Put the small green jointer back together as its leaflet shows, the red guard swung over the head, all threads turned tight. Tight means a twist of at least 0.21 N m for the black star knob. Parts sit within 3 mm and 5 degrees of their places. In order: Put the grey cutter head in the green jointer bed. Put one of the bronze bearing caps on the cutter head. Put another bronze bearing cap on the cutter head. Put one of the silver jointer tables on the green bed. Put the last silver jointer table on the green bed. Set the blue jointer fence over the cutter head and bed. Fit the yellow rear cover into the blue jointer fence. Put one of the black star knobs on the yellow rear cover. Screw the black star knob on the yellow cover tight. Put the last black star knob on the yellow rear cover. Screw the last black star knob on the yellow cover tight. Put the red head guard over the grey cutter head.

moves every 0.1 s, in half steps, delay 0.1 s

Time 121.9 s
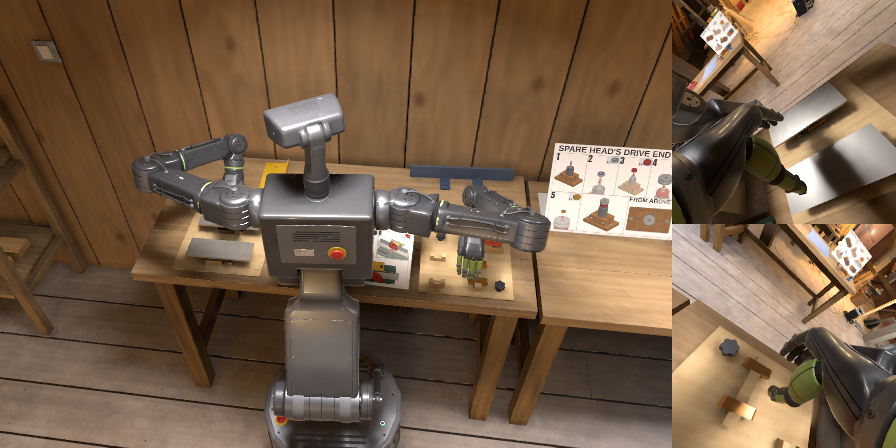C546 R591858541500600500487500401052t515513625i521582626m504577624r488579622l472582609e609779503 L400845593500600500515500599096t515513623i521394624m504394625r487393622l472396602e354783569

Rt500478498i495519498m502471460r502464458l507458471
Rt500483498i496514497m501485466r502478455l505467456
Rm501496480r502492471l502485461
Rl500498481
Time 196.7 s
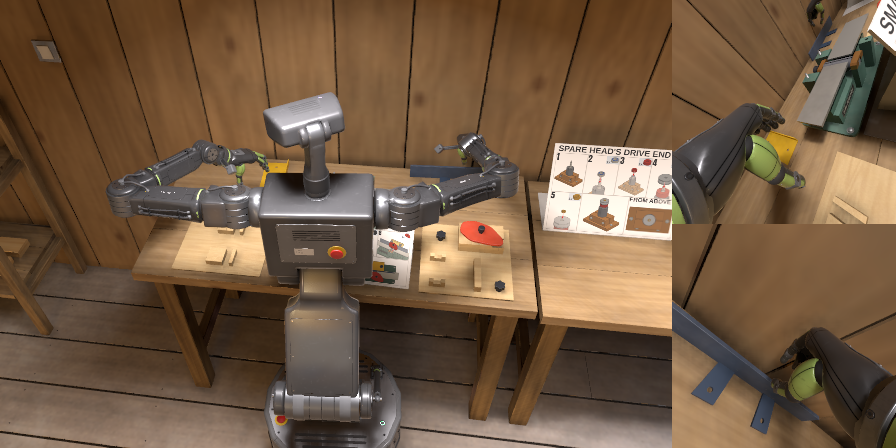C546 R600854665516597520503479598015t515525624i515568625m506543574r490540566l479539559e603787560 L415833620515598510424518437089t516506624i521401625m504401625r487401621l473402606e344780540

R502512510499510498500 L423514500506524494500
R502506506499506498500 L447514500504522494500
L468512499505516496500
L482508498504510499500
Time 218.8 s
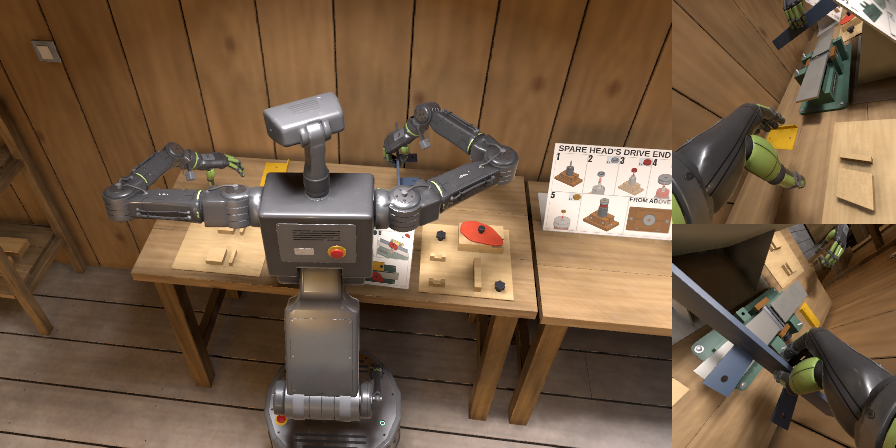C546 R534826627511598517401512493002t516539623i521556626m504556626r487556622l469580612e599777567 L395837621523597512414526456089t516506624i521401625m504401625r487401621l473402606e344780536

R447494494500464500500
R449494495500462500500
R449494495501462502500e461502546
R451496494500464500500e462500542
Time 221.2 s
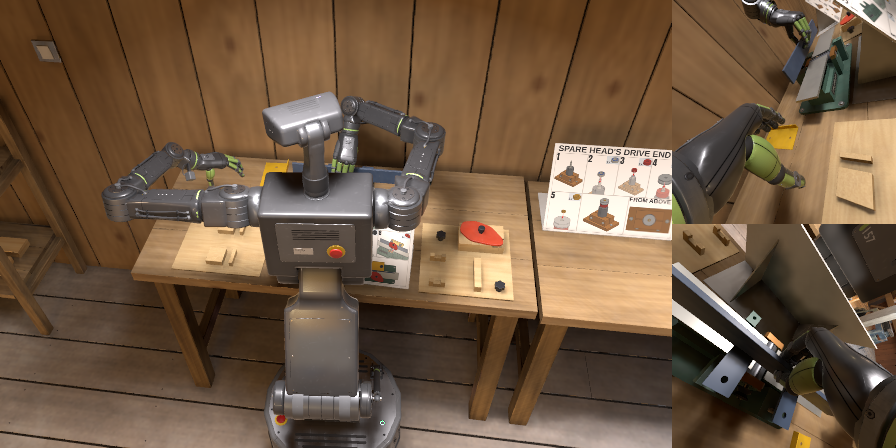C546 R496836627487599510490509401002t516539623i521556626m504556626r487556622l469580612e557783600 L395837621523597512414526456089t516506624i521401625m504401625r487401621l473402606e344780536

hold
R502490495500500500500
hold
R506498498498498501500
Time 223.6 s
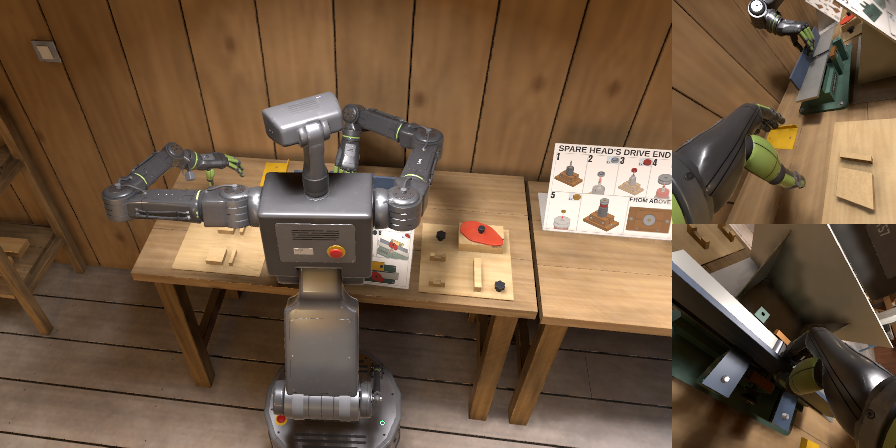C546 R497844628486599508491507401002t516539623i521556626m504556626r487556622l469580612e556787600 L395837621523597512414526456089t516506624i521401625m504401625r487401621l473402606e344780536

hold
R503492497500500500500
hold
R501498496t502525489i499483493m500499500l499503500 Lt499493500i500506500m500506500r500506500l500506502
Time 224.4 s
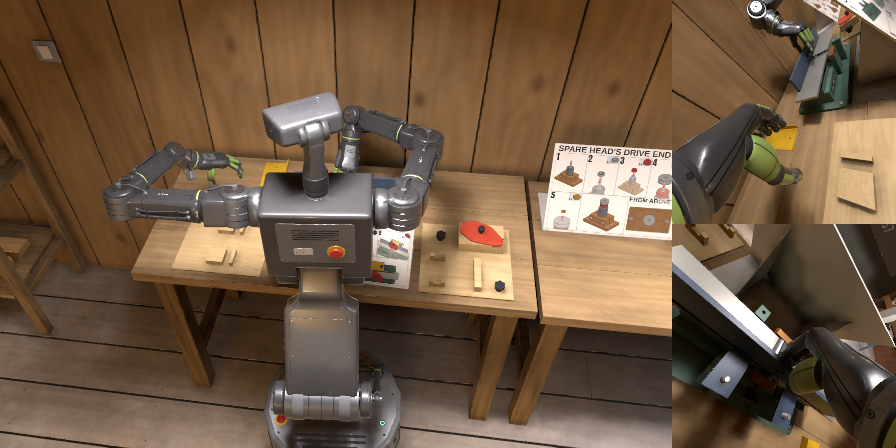C546 R497845628486599509491507401004t516537624i522557626m504557626r487556622l468581612e557788599 L396838621522597511413524457068t515495624i521412625m504412625r487412621l474415610e344780538

Rt499487500i500515499m500513499r500508499l501513496 L528498518500510511500t500488500i500512500m500512500r500512500
R503496497t499487500i499511499m500511499r500509500 L535500521500512511500t500490500i500512500m500512500r500512500l499507499
R503482497t499492500r500508500l503508497 L541504525500514513500t500491500m500510500r500507500l500509500
R501466497i500501500m500502500l503501500e499480503 L547506530500514517500t500493500i500505500m500505500r500505500l500504500e518506566
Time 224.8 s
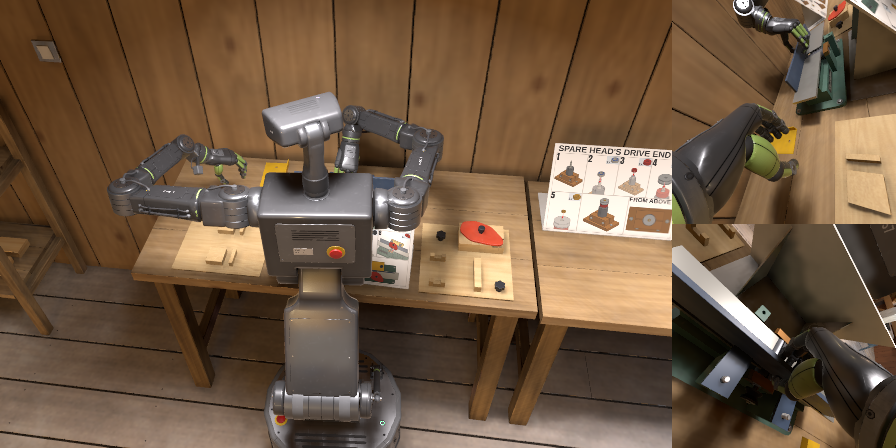C546 R497845627486599509491507401026t516527624i521569625m504567625r487565621l469591609e557788599 L401838625516598509408518464040t515481624i521426626m504426625r487426621l473423609e345782545

R501456497l502497501e499474503 L554508536500516517500t500497500i500504500m500503500r500503500l500503500e522502573
R503454497500502500500l501496501e501476502 L556512543502516516500i500501500m499500500
R509468497498508501500l500496500 L556516548504516516500t501493499i500505499m500503500r500502500
R512480493496516499500l500494500 L554516548504516516500t500498500i500501500m500501500r500501500
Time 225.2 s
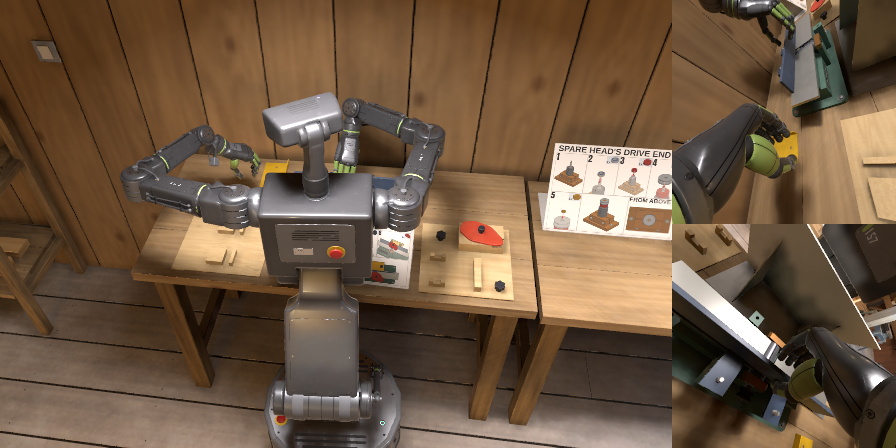C546 R497837627486599509490508401030t515524624i521570625m504570625r487570622l472590609e558783600 L411841634504600508403506475029t515476624i521432626m504432625r487431621l473429609e351783561

R518486491496526499500l499493500 L551518552503514514500t500493498i500505499m500502499
R524484489496534499500l500489500 L548518555505512513500t499502500i500499500m500499500
R537484484494540500500l500489500 L545520554505512513500
R551482482492548501500e567498467 L543522554505514513500t500504501
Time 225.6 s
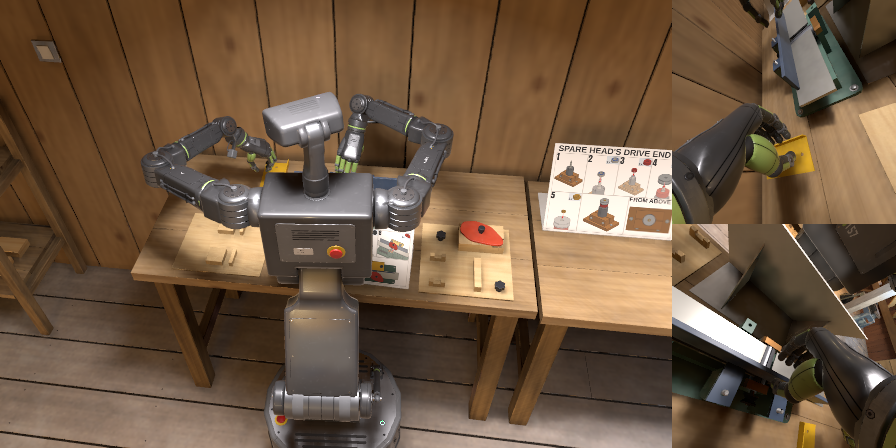C546 R501833626488599508472504404030t515524624i521570625m504569625r487570622l472580609e564783597 L422846646495599510401496486020t515470623i521435625m504434625r487432621l472430609e361785578

R568482475490552502500l500496500e584496450 L541526555505514513500
R585484469490554502500e595498433 L539528554507512512500
R598488464491556503500e600500417 L534530552507512512500
R603490462492554503500e597496403 L529532545507512512500
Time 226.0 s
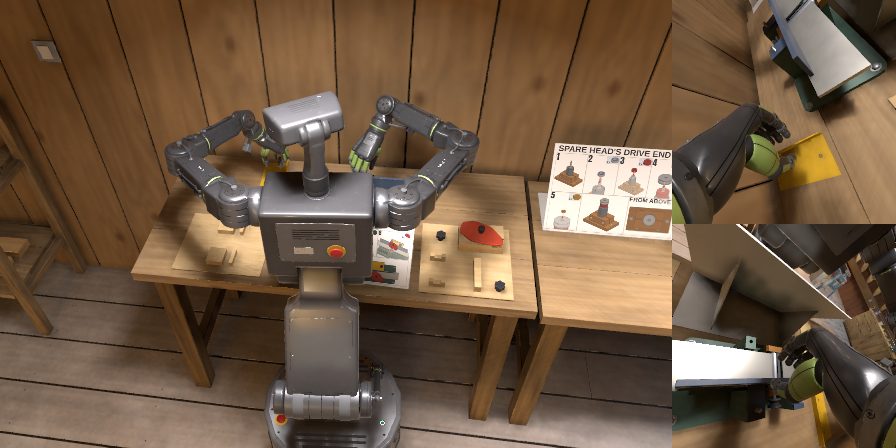C546 R515830621490599506437498422030t515524624i521570625m504569625r487570622l472572609e583782586 L431852659486598514401487496026t515474624i521433625m504432625r487432621l472430609e375787591

R607492461493552505500 L524532536506512511500
R608494458491552505500 L516530526505512509500
R609496460491550505500 L509524520505510509500
R609500460494550506500 L507524512505508507500
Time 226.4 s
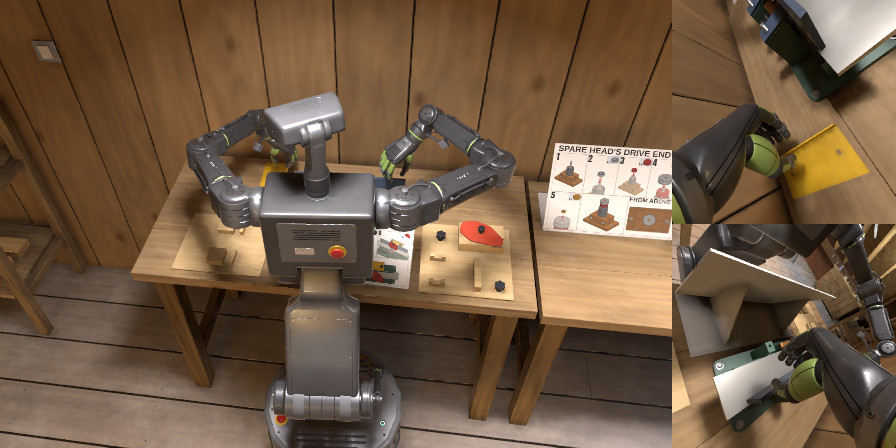C546 R539828613489599504411492455030t515524624i521570625m504569625r487570622l472572609e602782562 L436859668480596519402479505026t515474624i521433625m504432625r487432621l472430609e387791599

R609502460494550506500 L503518508504506505500
R607504461496550506500 L501510504
R605508462496554508500
R601510463496556508500 L499500498501500502500
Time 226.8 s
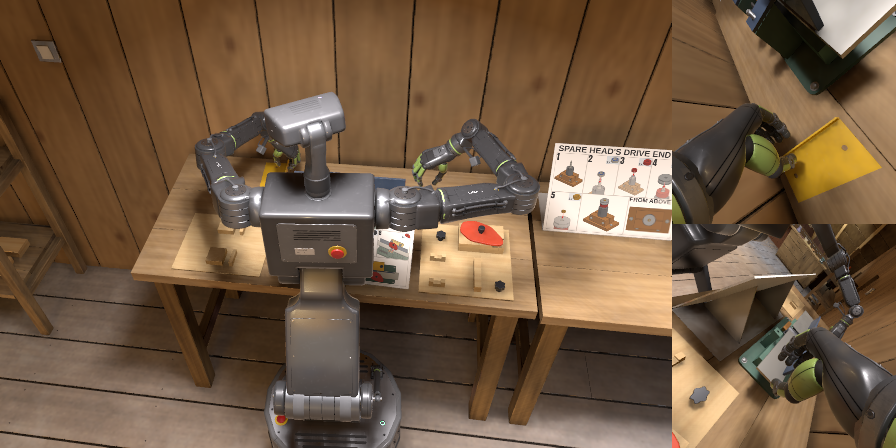C546 R563829604485599505401486492030t515524624i521570625m504569625r487570622l472572609e611781536 L437864671477595523404474509026t515474624i521433625m504432625r487432621l472430609e392793601

R590514467496554508500
R578516469499554509500
R561516476499552509500e492492433
R544518482500546506500e490498444 L497498499e503496501
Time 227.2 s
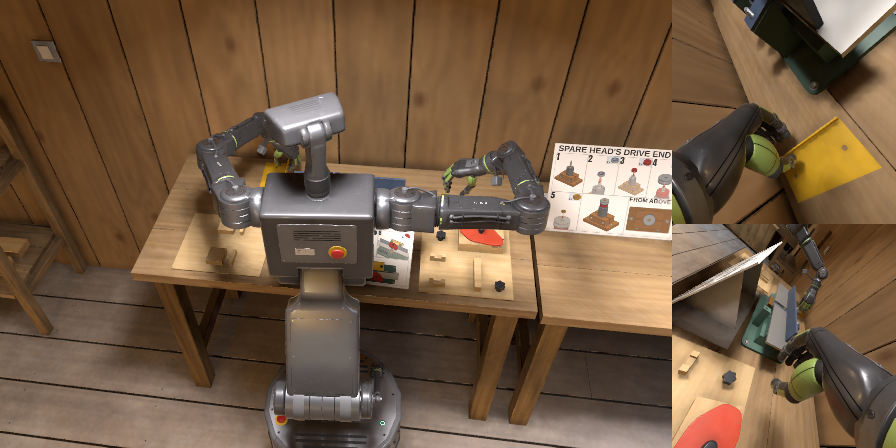C546 R584832597482598510408479534030t515524624i521570625m504569625r487570622l472572609e611777515 L437864671476594523404473509026t515474624i521433625m504432625r487432621l472430609e392793601

R529516487499538504500
R520512491501532504500
R512510491501524504500
R508504493501516502500
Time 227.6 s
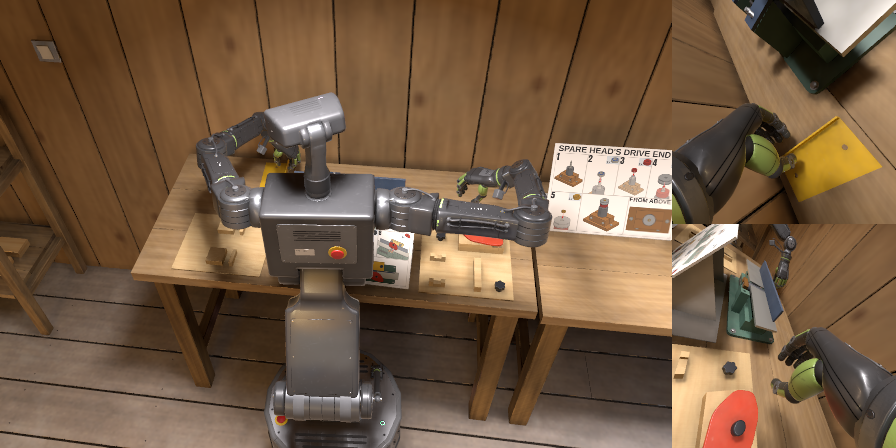C546 R592836595481597516424475560030t515524624i521570625m504569625r487570622l472572609e609776504 L437864671476594523404474509026t515474624i521433625m504432625r487432621l472430609e392793601

hold
R499498498500502500500
hold
hold
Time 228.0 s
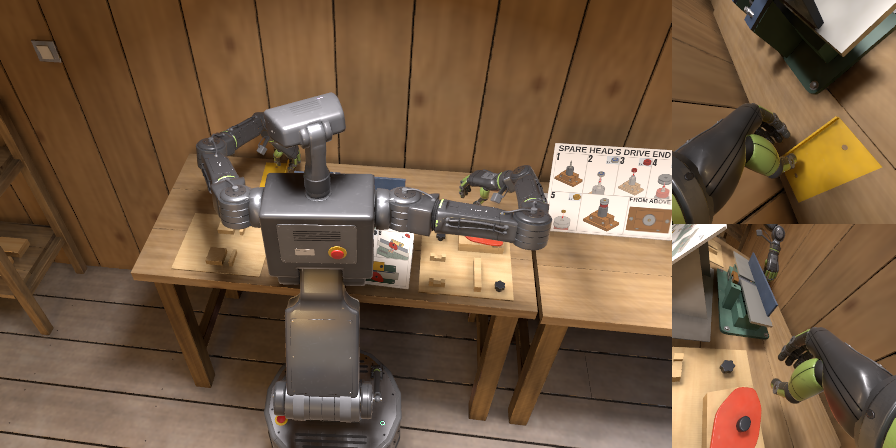C546 R594837594481597517429474566030t515524624i521570625m504569625r487570622l472572609e609775502 L437864671476594523404474509026t515474624i521433625m504432625r487432621l472430609e392793601

hold
hold
R495498498 L497498497
R493498498 L495498498
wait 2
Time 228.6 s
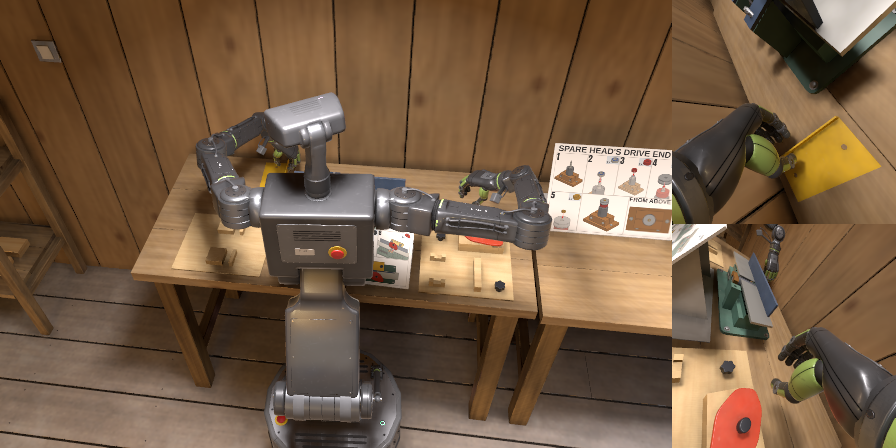C546 R593837594481597517429474566030t515524624i521570625m504569625r487570622l472572609e609775502 L437864671476594523404474509026t515474624i521433625m504432625r487432621l472430609e392793601

hold
L497512499501502497500
L495528498
L495540498
L496544499
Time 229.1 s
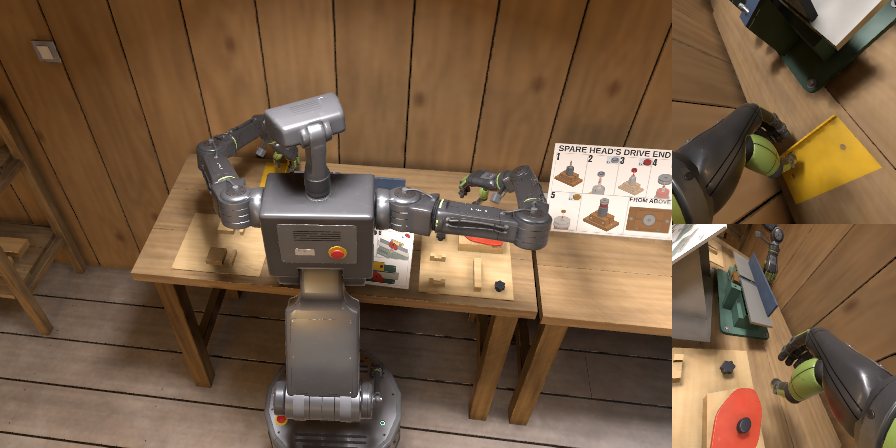C546 R593837594481597517429474566030t515524624i521570625m504569625r487570622l472572609e609775502 L436867671477595523404475509026t515474624i521433625m504432625r487432621l472430609e392795601

L497538499
L497530499
L499514498
L497504497
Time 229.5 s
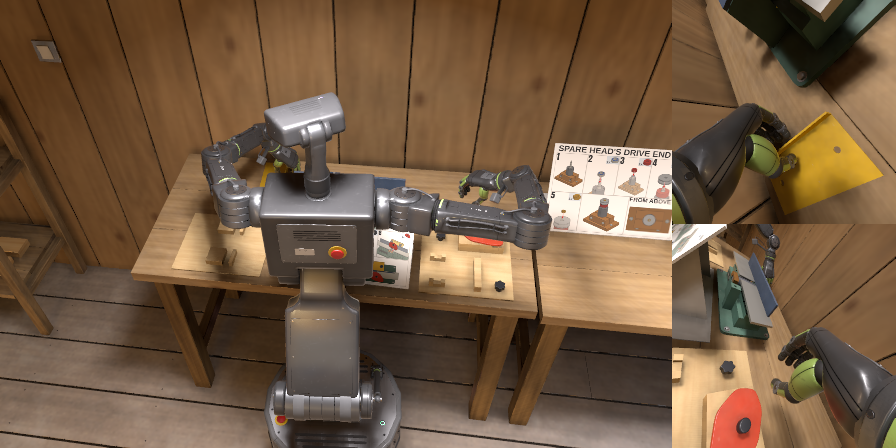C546 R593837594481597517429474566030t515524624i521570625m504569625r487570622l472572609e609775502 L436876671477595523404475509026t515474624i521434625m504432625r487432621l472430609e395800601

Li500497501
hold
Lt500495500i500501501m500505500r500505500l500505500
Li500502501
Li500503501m500505500r500505500l500505500
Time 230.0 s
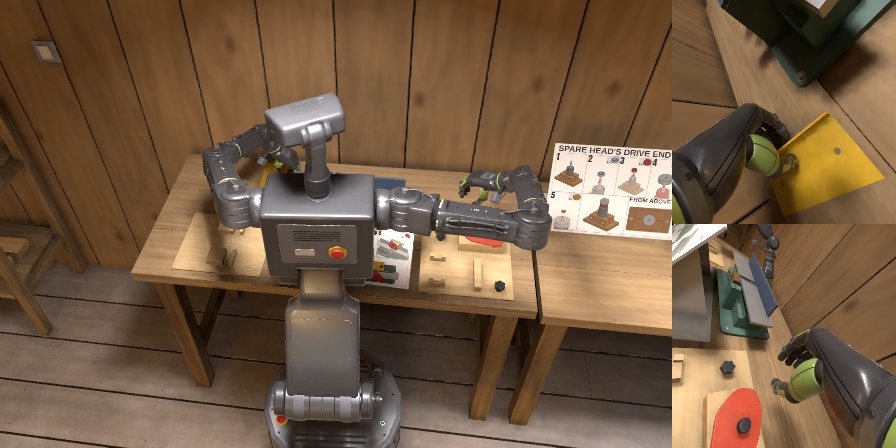C546 R593837594481597517429474566030t515524624i521570625m504569625r487570622l472572609e609775502 L436876671478595523404475509024t515473624i521435625m504433625r487433621l472431609e396800601

Lt500496500i500504500m500505500r500505500l500506500
Lt500497500i500505500m500505500r500505500l500506500
Lt500497500i500505500m500505500r500505500l500506500
Lt500496500i500504500m500505500r500505500l500506500
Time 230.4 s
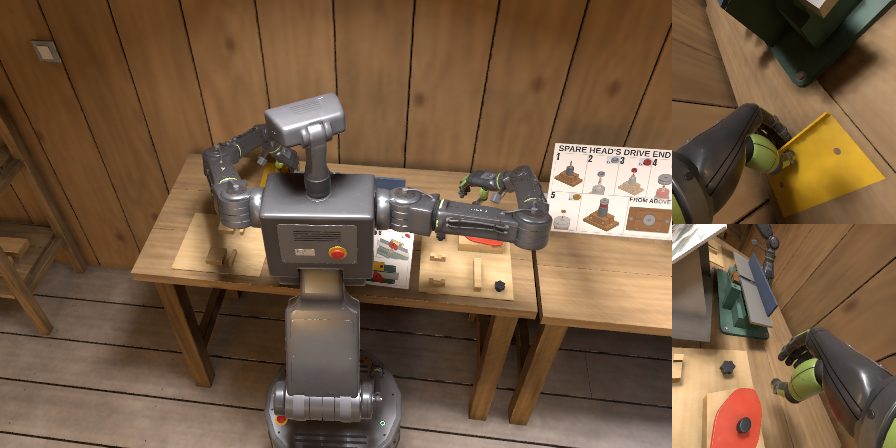C546 R593837594481597517429474566030t515524624i521570625m504569625r487570622l472572609e609775502 L436876671478595523404475509012t515467624i521440625m504440625r487440622l472439609e396800601

Lt500496500i501504500m500505500r500505500l500506500
Lt500496500i501500500m500505500r500505500l500505500
Lt500496500m500501500r500505500
Lt500496500i500498500r500503500
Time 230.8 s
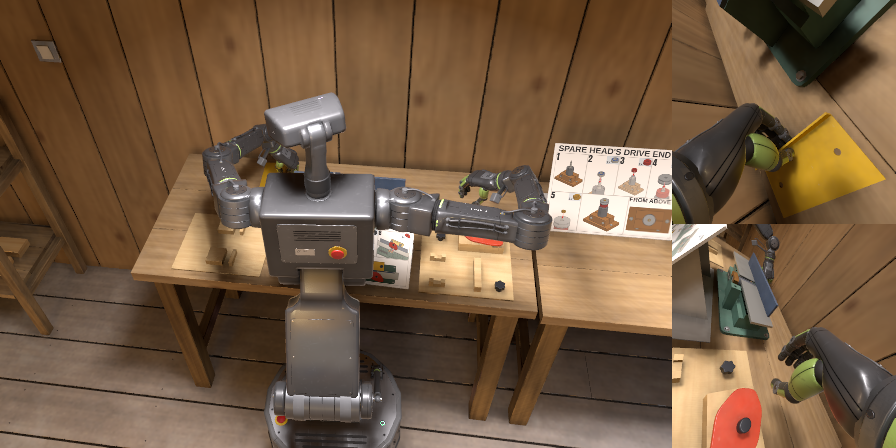C546 R593837594481597517429474566030t515524624i521570625m504569625r487570622l472572609e609775502 L436876671478595523404475509003t515463624i521445625m504446626r487446622l472446610e396800601

Lt500495500m500499499
Lt500493497i499503499m500504498r500502499l500502500
Lt502481491i499511496m501508496r501504498
Lt504469483i499518492m501512495r501506497
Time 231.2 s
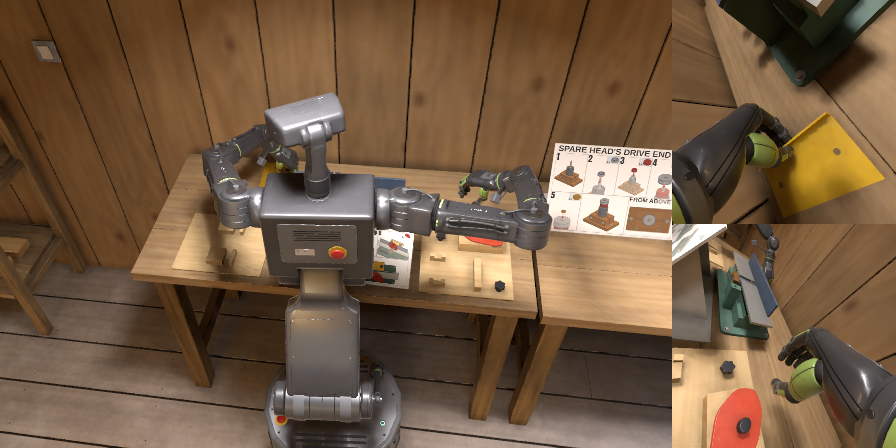C546 R593837594481597517429474566030t515524624i521570625m504569625r487570622l472572609e609775502 L436876671477595523404475510000t515460624i521444625m504445625r487448622l472448610e395800601

Lt505467482i499518492
Li499516492
Lt504467482
hold
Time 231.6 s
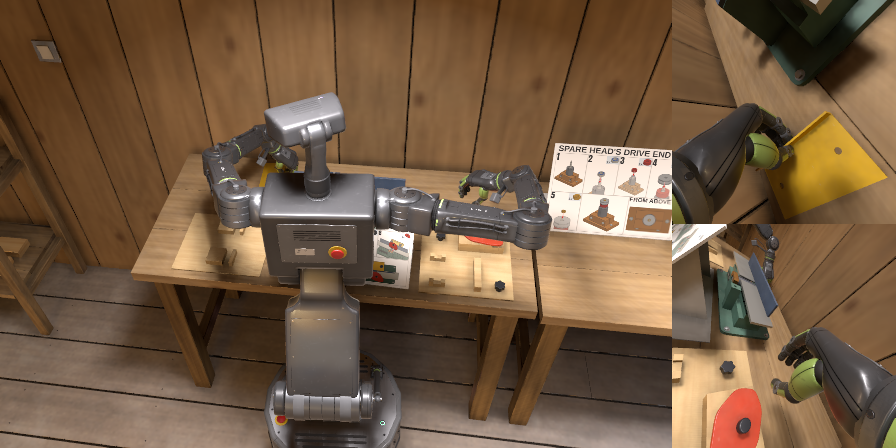C546 R593837594481597517429474566030t515524624i521570625m504569625r487570622l472572609e609775502 L436877671477595523404475510000t517460624i526447624m504448625r487450621l472449609e395800600

Lt502466481i493514493
hold
L499496498
L500484500
